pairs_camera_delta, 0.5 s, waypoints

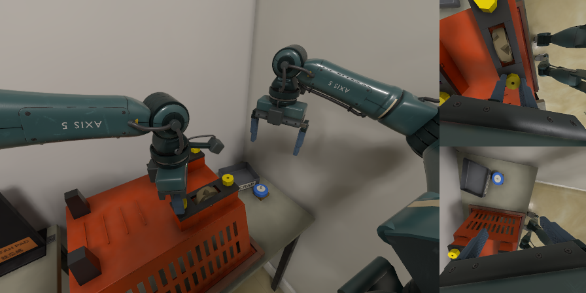R 149 -9 533, 0 83 56, 84 31 -45, 110. L -88 122 427, 0 82 57, 10 57 -82, 27. Base. Camera 659, 0 -82 -57

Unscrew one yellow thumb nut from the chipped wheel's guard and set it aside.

R: position x=+0 y=+0 z=+0 | L: position x=+2 y=+0 z=-2 rotation rx=+0.2 ry=-9.2 rz=-7.0 grip=+15 | base forward=+0 left=+0 turn_left=+0.0
